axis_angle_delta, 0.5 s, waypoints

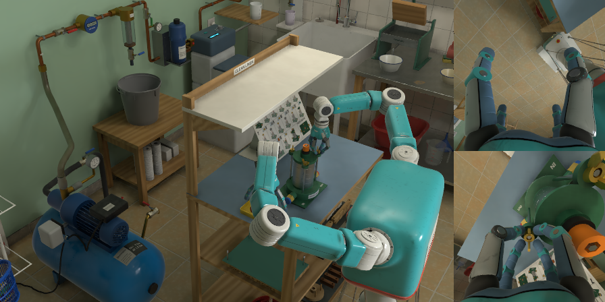R 420 -382 208, 1 0 -100, 97 -23 1, 22, tips 0 -18 123, 18 0 123, 0 18 123, -18 0 123. L 417 179 312, 0 0 -100, 0 -100 0, 126, tips 0 73 123, 73 0 123, 0 -73 123, -73 0 123. Base. Camera -156 1532 1486, 39 -74 -55, -88 -47 0

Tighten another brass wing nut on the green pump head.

right position: 0.0 0.0 0.0; rotation: 0.01 0.00 -1.00 46.9; gripper: 0.1; thumb: 0.0 0.3 -0.1; index: -0.8 0.0 0.0; middle: 0.0 -0.8 0.0; ring: 0.7 0.0 0.0
left position: 0.0 0.0 0.0
base: -0.1 0.0 0.0
